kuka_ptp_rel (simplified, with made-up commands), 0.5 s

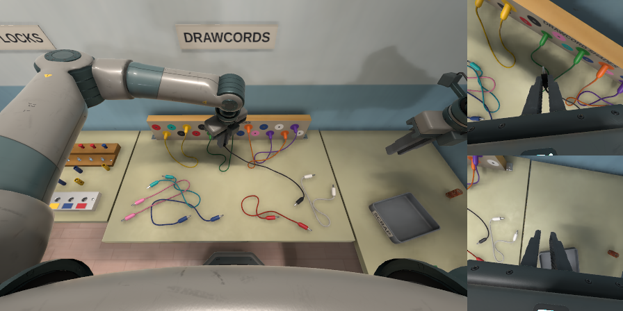R joints 110 89 -112 128 -98 80 -140, 452 -484 207, 21 0 -98, 0 -100 0, 20. L joints 84 18 -99 109 -108 90 -48, 553 38 111, 17 13 -98, 63 -78 1, 12. Torso joints 797. Base. Head 0 56. Camera 126 -3 664, 56 0 -83, 0 -100 0

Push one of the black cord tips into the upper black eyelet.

R: PTP_REL {A1 -0.06, A2 0.02, A3 -0.05, A4 -0.22, A5 0.03, A6 -0.12, A7 -0.23}
L: PTP_REL {A1 1.21, A2 11.21, A3 -2.73, A4 -0.69, A5 -1.35, A6 -11.58, A7 -40.00}
L: GRIP(0.1)
